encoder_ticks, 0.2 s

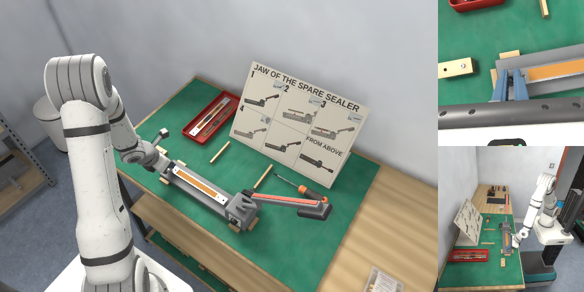R joints -41 36 130 -103 24 -30, 469 236 64, 50 -9 -86, -16 -99 1, 7. Torso joints 532. Base. Camera 31 -288 978, 51 36 -78, 55 -84 -3
1587,2453,3525,873,2316,1706,7,532,0,0,2048

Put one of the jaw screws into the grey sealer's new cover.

1587,2454,3525,871,2315,1708,17,532,0,0,2048
